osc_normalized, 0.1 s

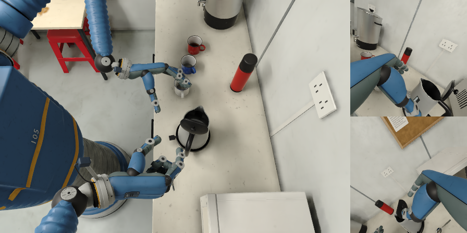R 609 -62 405, 39 81 -45, 88 -47 -10, 33, tips 26 34 198, 27 116 200, 11 70 119, -18 65 106. L 628 223 240, 55 -60 -58, -74 -67 0, 154, tips 26 18 196, 37 -167 198, 7 -168 199, -22 -169 194. Camera 630 -247 1102, 1 39 -92, 100 -2 0

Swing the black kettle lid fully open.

done
